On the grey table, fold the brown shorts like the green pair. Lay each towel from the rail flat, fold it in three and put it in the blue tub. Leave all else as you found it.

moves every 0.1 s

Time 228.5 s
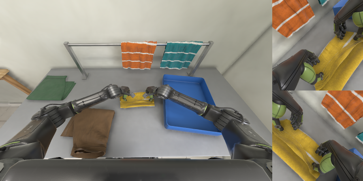C552 R523649348494600500473499596034t515523624i521572625m503572625r488573622l472575609e596599281 L480649349505600499474500403037t516479623i521427625m504427624r487427622l472425610e404599287 E500552

R501501496t500491500i500505500m501508500r500505500l500505500 L499500496t501509501i500495500m500493501r500495500l500495500
R501501496t500491500m501507500 L499500496t500508500i500495500m500493501
R501501496t500489500i500505500m501509500r500505500l500505500 L499501497t500509500i500495500m500492500r500495500l500495500
R501501496t500491500i500503500m500507500r500503500 L499501497t500508500m500493500
R501501496t500490500i500504500m500508500r500504500l500504500 L499500496t500508500i500497500m500491500r500496500l500496500
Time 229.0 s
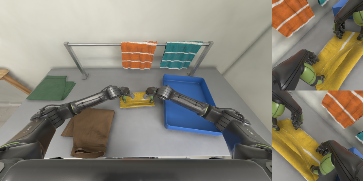C552 R524649347494600500474498596052t516513624i521579625m504582625r488579622l472581610e597599280 L480650347505600499474500403053t516488624i521421625m504419624r487421622l472418610e403599287 E500552

R501501496m500506501r500503500 L499500496i500497500m500492501
R501501496t499491500i500504500m500507501r500505500l500504500 L499501497t499506500i500496500m500492501r500496500l500496500
R502501496t499491500 L499501497t499501500m500494501
R502501496t499490500i500505500m500508500r500505500l500504500 L499501496i500496500m500492501r500495500l501498500
R501501496m499507500r500503500 L499501496t500498500l500497499
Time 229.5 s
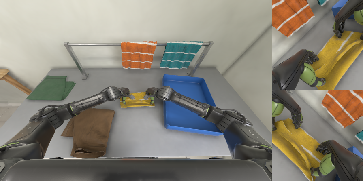C552 R524649346494600500474498596065t515506624i521584625m504588625r488585622l472587610e597599279 L479650346506600499474501403066t515495624i521416625m504411625r487415622l472413610e403599286 E500552

R501502496m499505500 L499501497
Ri500499500m499505500r500499500 Lm500498500
Rt500510500i500495500m500498500r500496500l501496500 Lm500499500
Rt501521500i500491500m500494501 Lm500500501
Rt501528498i500488499m500492500 Lm500501501
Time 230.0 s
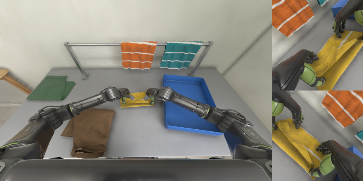C552 R524650345494600500473498596062t515509624i521582625m504591625r488584622l473585610e598599279 L479650345506600499474501403067t515493624i521414625m504409625r487413622l472411609e402600285 E500552

Ri500490499m500491500r500496500l500497499 Lm500502501
Rt500509499i500493500m500491500r500492500l500492500 Lm500503501
Rt499500500i500496500m500491500r500490500l500490500 Lm500503501
Rt499497501r500491500l500492500 Lm500503501
Rt500497501i500498500m500494500r500493500l500494500 Lm500504500
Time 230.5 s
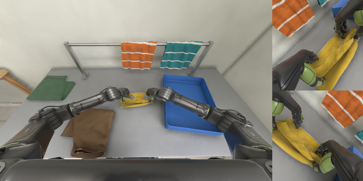C552 R524650345494600500473498596033t515526623i521570625m504579625r488573622l473575609e598599278 L479649346506600500474501403066t515493624i521414625m504410626r487413622l472411609e402599285 E500552

Rt500497501
Rr500497500l500497500 Lm500504500
Rt500498500r500497500
Rt500498500m500498500l500498500 L500499499500500500500t500499500i500501500r500501500l501504501
Rm500498501 L499498499m500503500l501501501
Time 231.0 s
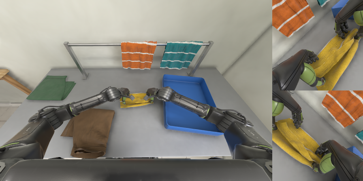C552 R524650345494600500473498596033t515524624i521569625m504575625r488567622l473570609e598599278 L479649345506600500474501403064t515493624i521414625m504414625r487413622l472412609e402599285 E500552

Rt500498501 L499498499499500500500t500497500m500501500r500506500l500506500
L500495499499501500500t500492500i500504500m500501500r500506500
Rl500499500 L500493499t500489500i500505500m500502500r500505500
Rr500499500 L500492500500501500500t500492500i500505500r500503500l500502500
Rm500499500l500499500 L500492500500502500500m500502500r500502500
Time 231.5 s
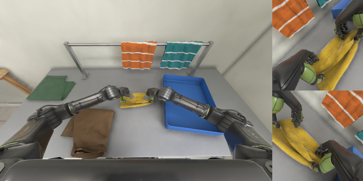C552 R524649345494600500473498596034t515523624i521569625m504575625r488567622l473569609e598599278 L479647345506600499473500404050t515483624i521420625m504416625r487420622l472418609e402598286 E500552

Ri500499501l500499500 L500493500t500501500i500501500r500500499l500500501
L501495499501502500500t500504500i500499500m500502500r500499500l500498500
Ri500499500m500499500r500499500 L501496500501503500500t500505500r500498500l500498500
Rt500501500i500499500m500498500l500499500 L502497501501503500500t499500500i500501500m499500500r500501500l500501499
Rr500499500 L503498502500503500500t500494500i500503500m500501500
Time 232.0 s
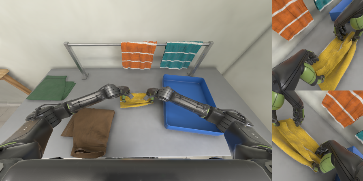C552 R524649345494600500473498596032t515523624i521568625m504574625r488565622l473568609e598599278 L480645346505600500468501405052t515486624i521420625m504418625r487420622l472418609e401597286 E500552

L504498502500504500500t500496500i500505500m500505500r500505500l500504500
Ri500499500r500499500l500499500 L505498503501504500500l500503500
L506499504501504500500t500497500i500505500m500505500r500505500l500505500
Rm500499500 L506499504500503499500m500505500l500504500
Rl500499500 L505499504500503499500t500497500i500502500m500501500r500505500l500505500
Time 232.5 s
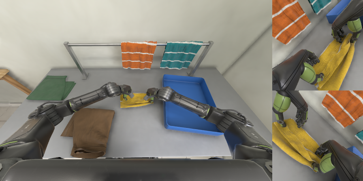C552 R524649345494600500473498596031t515524624i521567626m504573625r488564622l472566609e598599278 L483645348506600499462502408039t515480624i521427625m504425625r487426622l472424609e403596288 E500552

Rm500499500 L504498503t500501500m500502500r500501500l500502500
L503499502501501500500t500499500i500501500r500503500l500503500
Rr500499500 Lt500490498i500505499m500504499
L500499499500501500500t500499500i500501500m500502500
Lt500493499i500504499m500503499
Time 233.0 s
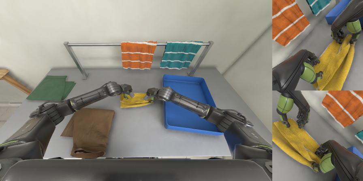C552 R524649345494600500473498596031t515524624i521567626m504572625r488564622l472566609e598599278 L484644349506600500459502409032t515475623i521429625m504428625r487429621l472428609e404596289 E500552

L500499499t500503501i500499500m500499500
Lt500493499i500503500m500502500
Lt500501501i500498501m500500501
Lt500493499i500503500m500502500
L501500499t500504501i500499500m500501500
hold
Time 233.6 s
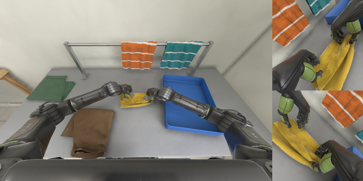C552 R524649345494600500473498596031t515524624i521567626m504572625r488564622l472566609e598599278 L484645349506600500459502409027t515472624i521431625m504430625r487430621l472428609e404596289 E500552

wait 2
Lt500501500
L500500500
L500501499
L500503498
L499504498
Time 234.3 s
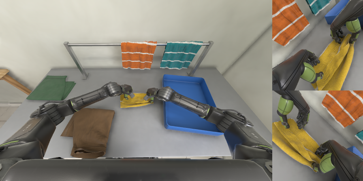C552 R524649345494600500473498596031t515524624i521567626m504572625r488564622l472566609e598599278 L484646349506600500459502409031t515476624i521430625m504430625r487430621l472428609e404597289 E500552

L499505499
L500505499
L500505499
L500504499
L500504499
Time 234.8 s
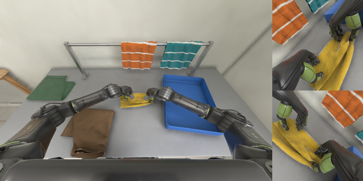C552 R524649345494600500473498596031t515524624i521567626m504572625r488564622l472566609e598599278 L484649349506600500459502409031t515476624i521430625m504430625r487430621l472428609e404598288 E500552

L500503499
hold
R500499499 L500499499
hold
Ri500499500
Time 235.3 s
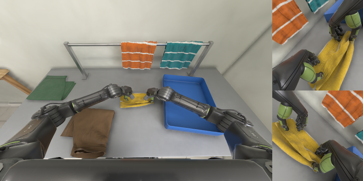C552 R524649345494600500474499596030t515524624i521567626m504572625r488564622l472566609e598599278 L484649349506600500459502409031t515476624i521430625m504430625r487430621l472428609e404598288 E500552

hold
Rm500499501
Rt500501500
Rm500499500l500499500 Lt500501500
R500500500m500499500r500499500 L499500499
R500501499i500499500
Rm500499500 L500501499
Rt500501500
hold
Rm500499500l500499500
Lt500501501
Rt500501500r500499500
hold
Rm500499500
Ri500499500
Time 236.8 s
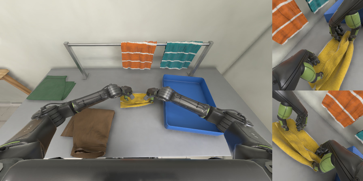C552 R524649345494600500474498596027t515525624i521564626m504570625r488562622l472564609e598599279 L484649349506600500459502409031t515476625i521430625m504430625r487430621l472428609e404598288 E500552

hold
Ri500500499r500501500l500501500 Lt501504500i500498500m500498500r500498500l500498500
Rt500499500i500504500m500501500r500505500l500505500 L499501497t501505500
Rt500494500i500509500m500504500r500510500l500511500 L499501496t501508500i500496500m500496500r500495500l500495500
Rt500494500i500510500m500505500r500511500l501511500 L498500496t500508500
R500501499t500491500i500509500m500508501r500511500l500511500 L498501496t500510499i500495500m500495500r500495500l500495500
Rt500492500m500507501r500508500 L498501496t500509499
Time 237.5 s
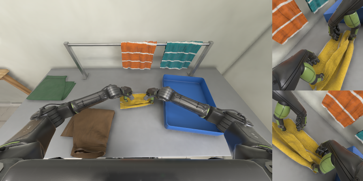C552 R524649345494600500474499596040t515520624i521575625m504574625r488574622l473577610e598599278 L483649347506600500459502409041t516482624i521425625m504426625r487424622l472422609e403598287 E500552

Rt500490500i500506501m500509501r500507500l500506500 L498500496t500511499i500495500m500493500r500495500l500496500
Rt500492499i500504500m499508500 L498500497t499509500m500494500
Rt499491499i500505500m499510500r500505500l500505500 L499501497t499510500i500495500m500491500r500495500l501496500
R500500499 L499501497t499507501r500497500l500497500
R500500499t499493500i500505500m500509501r500505500l501503500 L498501496t499509500i500495500m500491500r500496500l501498500
